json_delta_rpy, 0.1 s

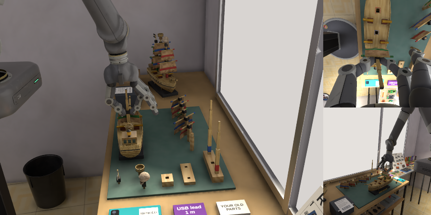R 437 146 193, 7 2 -100, 99 12 7, 10, tips 0 -18 175, 30 95 177, 0 16 178, -30 95 176. Base. Camera 598 -830 668, -4 90 -43, 100 3 -3

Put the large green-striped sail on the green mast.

{"arm": {"grip": 0.00, "thumb": {"thumb_x": 0.0, "thumb_y": -5.6, "thumb_z": 2.8}, "middle": {"middle_x": 0.0, "middle_y": 9.5, "middle_z": 4.5}}}
